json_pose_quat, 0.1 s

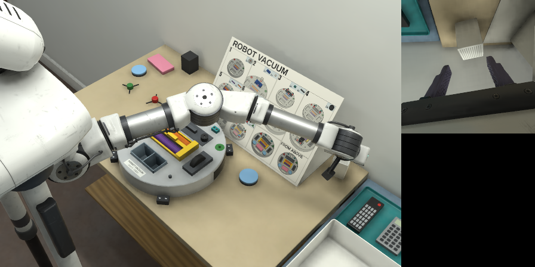R 889 -413 905, 60 17 -78, -28 96 -1, 67. Base. Camera -35 -748 1906, 49 50 -72, 71 -70 0
{"arm": {"position": [0.889, -0.413, 0.905], "rotation": [0.327, -0.135, 0.934, 0.043], "gripper": 0.067}, "base": [0.000, 0.000, 0.000]}

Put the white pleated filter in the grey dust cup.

{"arm": {"position": [0.891, -0.403, 0.892]}}
